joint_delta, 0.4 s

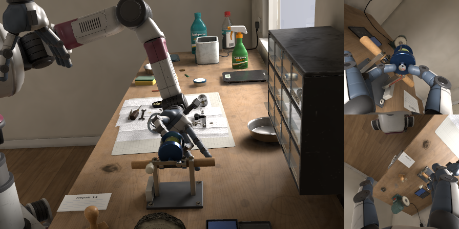R joints 154 -6 57 75 -23 -83 -33, 453 80 366, 0 0 -100, 0 100 0, 126, tips 0 -75 145, 23 74 147, 0 74 147, -23 74 147. L joints 125 44 0 95 91 -68 -29, 636 327 138, 74 -68 -3, -46 -53 71, 23, tips 0 22 128, 23 -102 129, 0 -18 130, -23 -102 129. Torso joints 200. Camera 1380 -267 578, -73 58 -36, 65 76 -8

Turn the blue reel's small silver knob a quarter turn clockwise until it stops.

L498498503498502502500488t500494500i500500500m500508500r500500500
